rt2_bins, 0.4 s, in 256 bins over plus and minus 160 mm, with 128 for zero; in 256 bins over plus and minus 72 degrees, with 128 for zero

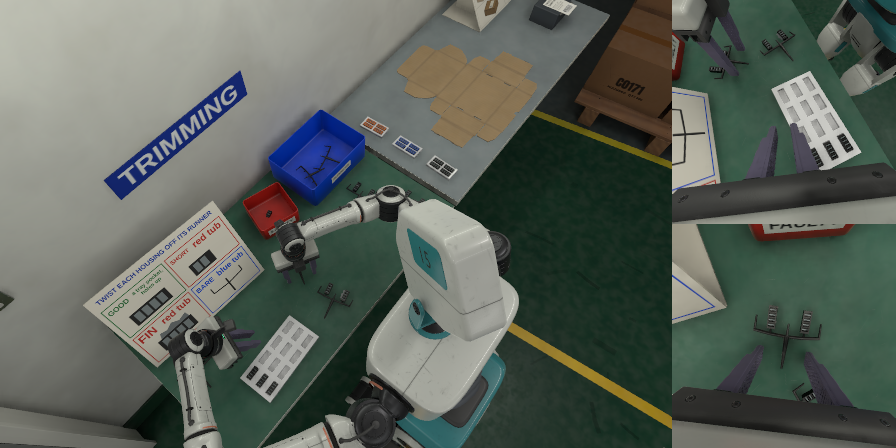R 485 13 821, -1 0 -100, -49 -87 0, 72. L 440 259 892, -12 -45 -88, -97 26 0, 23. Base. Camera 22 319 2141, 33 -34 -88, -77 -63 -4

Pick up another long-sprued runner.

0 128 128 124 128 128 128 112 128 128 128 128 128 128 209 128 128 128
